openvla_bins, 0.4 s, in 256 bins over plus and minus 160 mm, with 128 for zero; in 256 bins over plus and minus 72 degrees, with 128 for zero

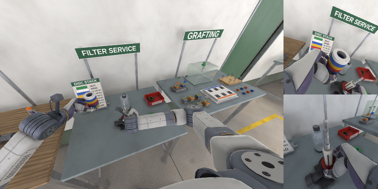R -107 159 687, -51 42 75, 51 -56 65, 33, tips 15 13 124, 15 77 125, 6 45 63, -10 43 56, -22 42 51. L -273 57 523, 63 10 77, 63 51 -58, 29, tips 14 -15 124, 16 -78 126, 5 -40 64, -10 -42 57, -22 -41 51. Base. Camera 649, 0 -76 -65

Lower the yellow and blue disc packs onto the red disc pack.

128 128 128 128 128 128 108 127 107 130 126 148 131 128 128 129 128 128 129 128 128 128 128 128 128 128 128 128 38 128 128 128 128 128 128 128 128 128 128 128 128 128 128 128 128 128 128
